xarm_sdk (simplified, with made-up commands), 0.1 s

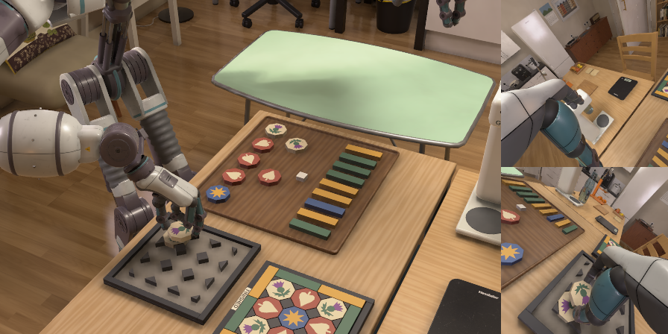R 549 -229 64, 0 0 -100, 85 52 0, 34, tips 21 20 153, 21 94 155, 9 56 79. L 740 325 500, 0 0 -100, -100 0 0, 119, tips 22 14 152, 30 -130 154, 6 -130 154. Camera 1594 -889 1135, -62 52 -59, 65 76 -1
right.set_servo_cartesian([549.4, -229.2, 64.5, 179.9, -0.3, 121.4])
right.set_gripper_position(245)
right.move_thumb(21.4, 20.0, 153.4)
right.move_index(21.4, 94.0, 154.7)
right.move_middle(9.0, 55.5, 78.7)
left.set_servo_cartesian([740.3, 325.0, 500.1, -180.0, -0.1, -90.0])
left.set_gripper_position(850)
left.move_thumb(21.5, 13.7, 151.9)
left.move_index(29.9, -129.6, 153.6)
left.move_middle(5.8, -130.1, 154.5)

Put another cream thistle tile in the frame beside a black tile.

right.set_servo_cartesian([560.4, -282.6, 63.2, 179.8, -0.1, 116.3])
right.set_gripper_position(134)
right.move_thumb(22.5, 30.7, 152.3)
right.move_index(22.5, 84.1, 153.7)
right.move_middle(9.0, 55.6, 78.7)
left.set_servo_cartesian([740.4, 325.2, 499.1, -180.1, 0.0, -90.0])
